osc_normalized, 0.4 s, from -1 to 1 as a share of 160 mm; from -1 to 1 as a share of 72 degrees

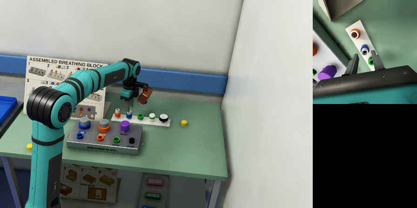R 630 -387 881, 0 1 -100, 87 -50 -1, 37. Base. Camera -713 -251 1845, 80 -17 -57, -16 -98 5

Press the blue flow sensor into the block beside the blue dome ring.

[-0.002, -0.003, -0.102, 0.000, 0.000, 0.000, 0.33, 0.000, 0.000, 0.000]
